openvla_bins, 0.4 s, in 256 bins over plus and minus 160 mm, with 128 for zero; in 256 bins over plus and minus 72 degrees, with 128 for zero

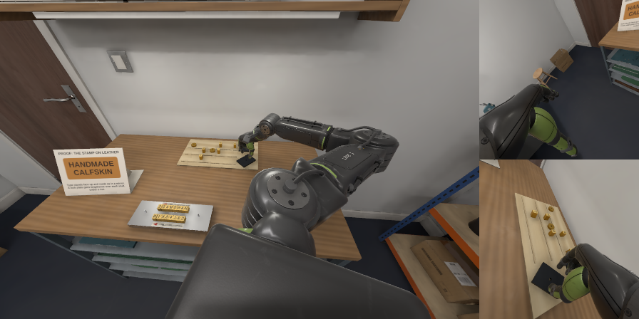R 30 -28 757, 0 73 68, -67 -50 54, 21, tips 15 22 125, 15 72 126, 7 44 75, -10 40 66, -21 39 59. L -429 359 -81, 0 74 67, 94 23 -25, 96, tips 15 12 123, 21 -106 124, 4 -106 125, -13 -107 122, -28 -104 102. Base. Head -70 42. Camera 555, 0 -74 -67

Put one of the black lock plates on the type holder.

133 133 138 127 131 132 54 128 128 128 128 128 128 128 128 128 128 128 128 128 128 128 128 128 128 128 128 128 255 128 128 128 128 128 128 128 128 128 128 128 128 128 128 128 128 128 128 128 128
